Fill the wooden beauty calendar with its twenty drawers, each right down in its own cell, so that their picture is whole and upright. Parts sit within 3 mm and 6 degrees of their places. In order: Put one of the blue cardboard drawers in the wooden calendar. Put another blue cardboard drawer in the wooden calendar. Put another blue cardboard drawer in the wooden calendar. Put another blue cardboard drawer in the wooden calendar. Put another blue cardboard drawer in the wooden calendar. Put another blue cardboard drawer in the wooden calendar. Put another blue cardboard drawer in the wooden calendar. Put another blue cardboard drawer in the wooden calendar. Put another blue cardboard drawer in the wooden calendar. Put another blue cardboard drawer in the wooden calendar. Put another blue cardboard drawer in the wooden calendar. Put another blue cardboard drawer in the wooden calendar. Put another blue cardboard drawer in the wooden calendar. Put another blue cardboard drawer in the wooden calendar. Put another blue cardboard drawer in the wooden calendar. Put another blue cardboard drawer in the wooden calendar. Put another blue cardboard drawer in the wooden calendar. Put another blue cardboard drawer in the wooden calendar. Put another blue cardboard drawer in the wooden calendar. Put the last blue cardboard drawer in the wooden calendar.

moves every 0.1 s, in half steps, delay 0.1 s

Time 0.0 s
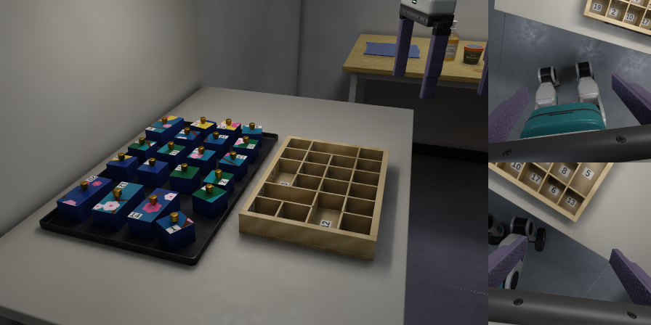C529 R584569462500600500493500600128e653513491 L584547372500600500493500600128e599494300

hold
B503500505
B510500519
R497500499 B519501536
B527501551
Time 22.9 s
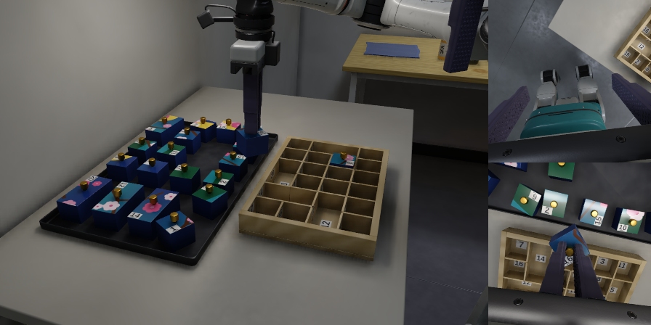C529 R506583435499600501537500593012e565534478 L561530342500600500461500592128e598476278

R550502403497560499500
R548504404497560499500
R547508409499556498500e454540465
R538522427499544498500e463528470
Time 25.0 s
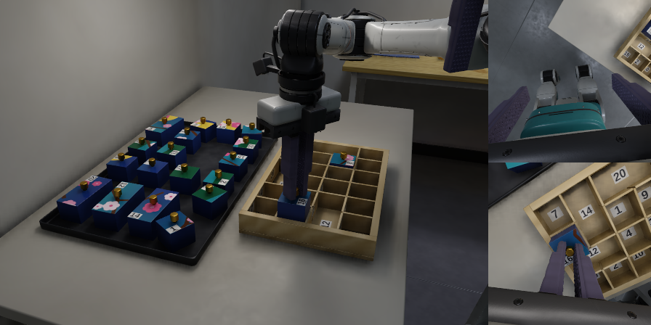C529 R521598405500600500585500553012e555546471 L561530342500600500461500592128e599476279

R500510500
R500512500
R500512500
R500510500
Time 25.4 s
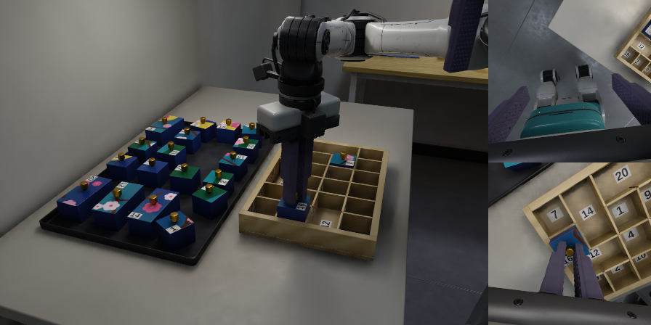C529 R521601405500600500585500553012e555547471 L561529342500600500461500592128e599476279

R502510499
R502512499
R500512500
R500512500
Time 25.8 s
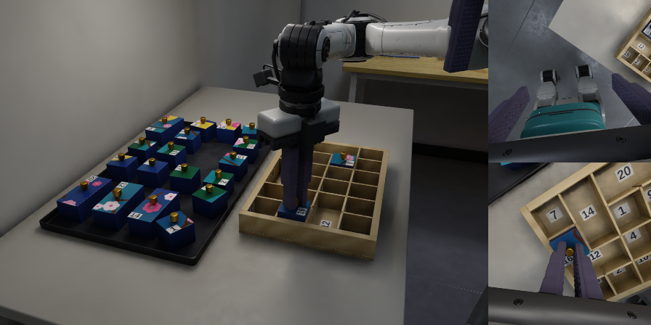C529 R521603405500600500585500553012e556547471 L561529342500600500461500592128e599476279

R500508500
hold
hold
R500500500
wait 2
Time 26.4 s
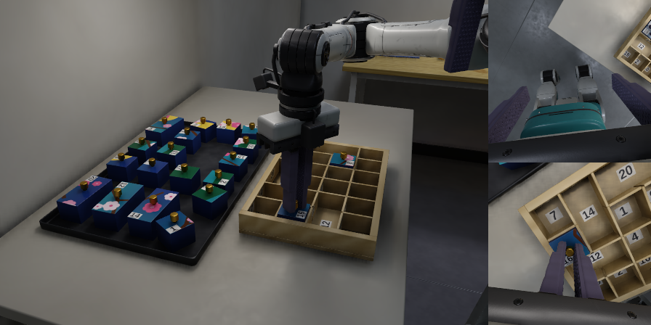C529 R521604405500600500585500553012e556547471 L561529342500600500461500592128e599476279

hold
R500500500500500500520
hold
hold
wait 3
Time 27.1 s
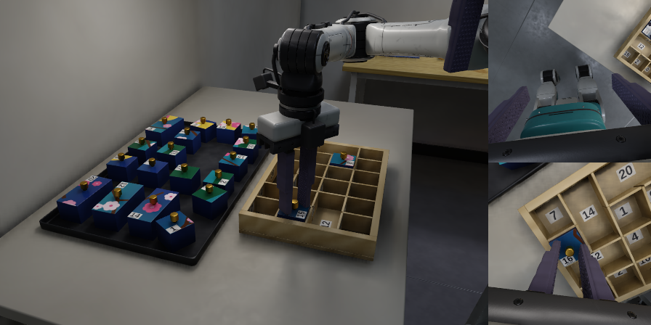C529 R521604405500600500585500553032e556547471 L561529342500600500461500592128e599476279

hold
R500488500
R500474500500500500512
R490458498
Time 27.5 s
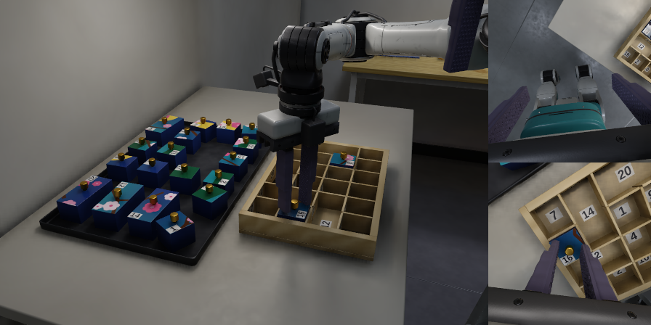C529 R521601405500600499585500553045e555547471 L561529342500600500461500592128e599476279

R475450495
R443460492
R415480489e450502454
R398494487e449492450
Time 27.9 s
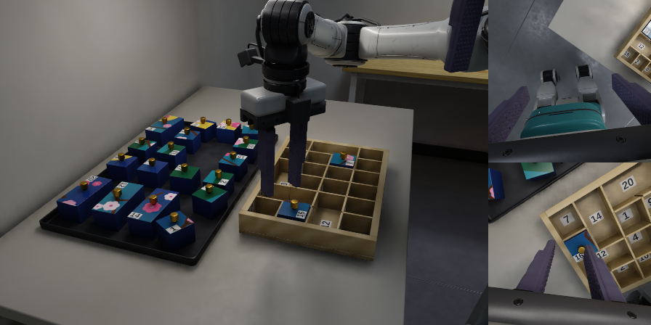C529 R510593404501600499585500553044e548548464 L561530342500600500461500592128e599476279

R392498485e449486448
R392502485501500502500e451490442
R390502486e452494435
R393504487
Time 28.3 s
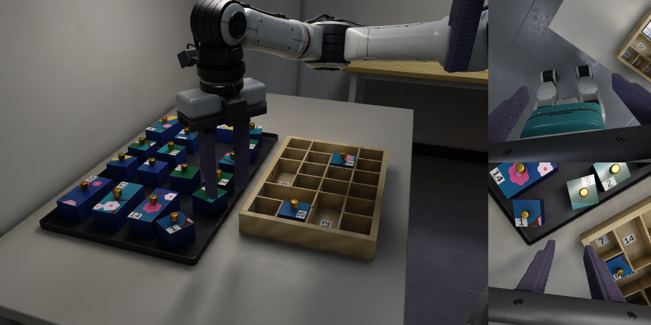C529 R487593400502600500585499553044e537546451 L561529342500600500461500592128e599476279

R400508487
R427518491
R460526497
R482522500
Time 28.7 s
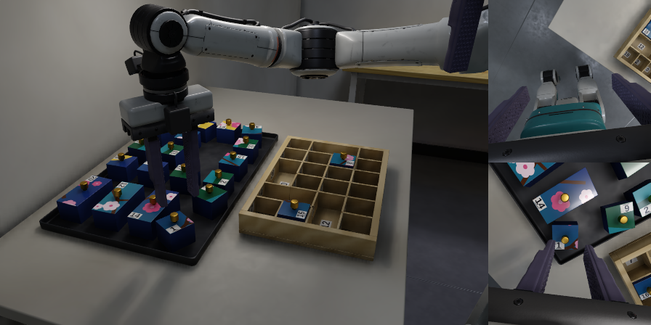C529 R471596398501600500585499553044e531546440 L561530342500600500461500592128e599476279

R494510501
hold
hold
hold
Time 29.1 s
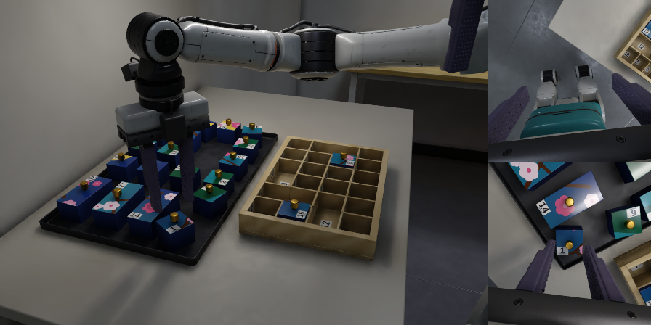C529 R470597398500600500585500553044e531547440 L561529342500600500461500592128e599476279

hold
hold
R499500498
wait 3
R500518500500500500488
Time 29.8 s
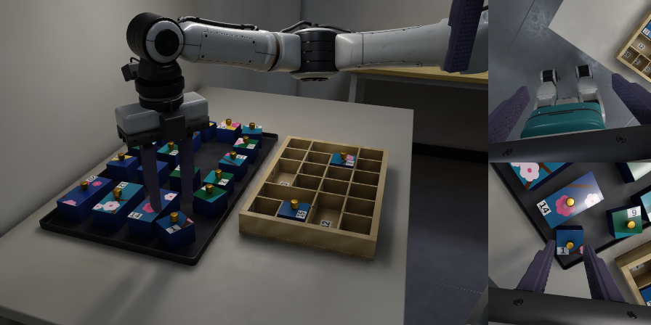C529 R470597398500600500585500553044e531547440 L561530342500600500461500592128e599476279

R500534500
R501540502
R500532500
R500518500501500502500
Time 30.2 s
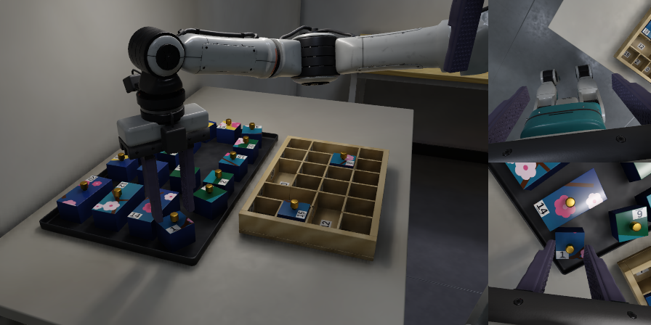C529 R470604398500600500585500553033e531550440 L561530342500600500461500592128e599476279

hold
R500500500
R500500500500500500468
hold
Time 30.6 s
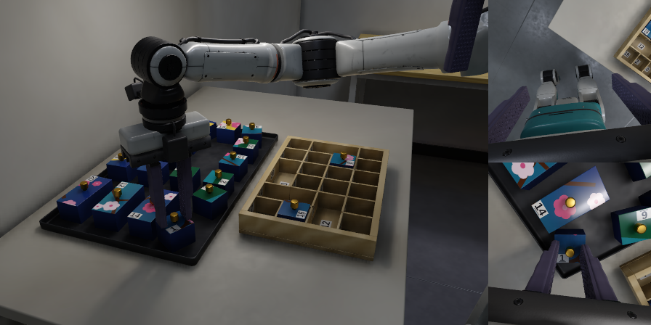C529 R470605398500600500585500553023e532550440 L561529342500600500461500592128e599476279

hold
hold
R500498500
R500486500
R500466500
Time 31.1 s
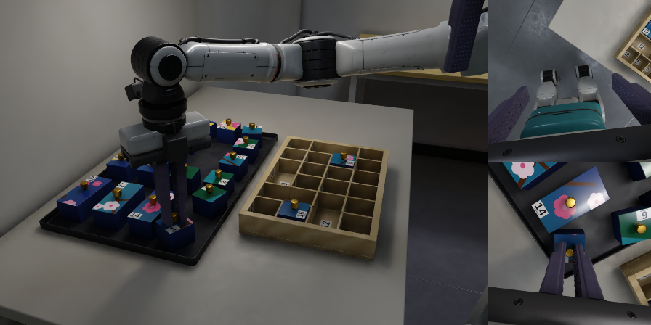C529 R470605398500600500585500553013e531550440 L561530342500600500461500592128e599476279

R503440501
R509422504
R526424515500494500500e502466521
R548436526500486500500e518460551
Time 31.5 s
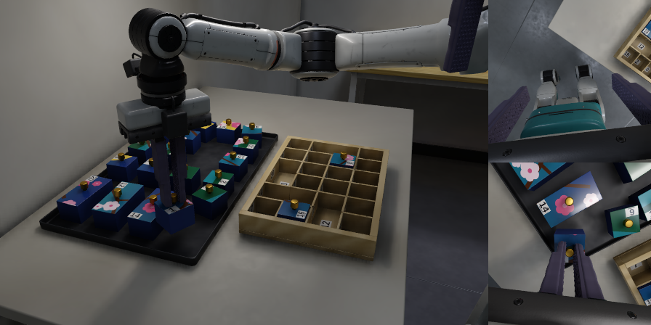C529 R472591399499600500585501553013e531544442 L561529342500600500461500592128e599476279

R570458538499482498500e535462574
R585478545501478497500e548474581
R591492547501476497500
R592498549500476496500
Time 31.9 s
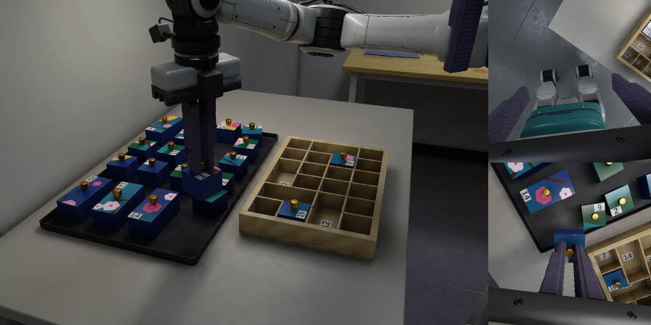C529 R487583407498600501576501565013e541538459 L561529342500600500461500592128e599476279

R592500549498476496500
R592502549499476498500
R591502547501476497500
R591502547501476497500
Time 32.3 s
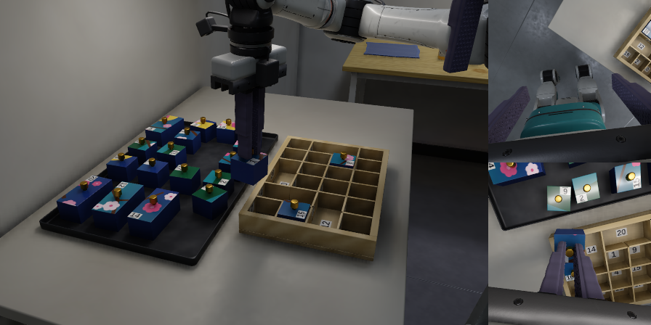C529 R507583418499600500563501577013e557535474 L561530342500600500461500592128e599476279

R589504548499478498500
R586508547499478498500
R570522538501482497500
R547538525501488497500
